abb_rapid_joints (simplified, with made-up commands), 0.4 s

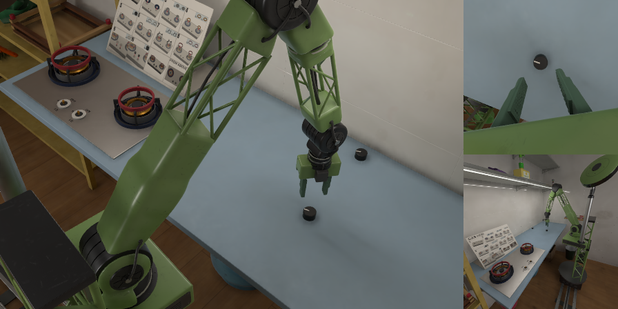R joints 11 32 131 1 17 110, 630 -113 973, 0 0 -100, 84 -54 0, 55. Torso joints 698. Base. Camera -188 -698 2077, 47 54 -70, 76 -65 0
MoveAbsJ [11.3,31.8,131.3,0.8,16.9,110.5], v10, fine, tool0;
g_MoveTo 55.1;
Set_torso [698.4];
Set_base [0.0,0.0,0.0];

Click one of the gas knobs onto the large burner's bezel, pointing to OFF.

MoveAbsJ [11.0,35.2,132.1,1.0,12.7,110.5], v100, fine, tool0;
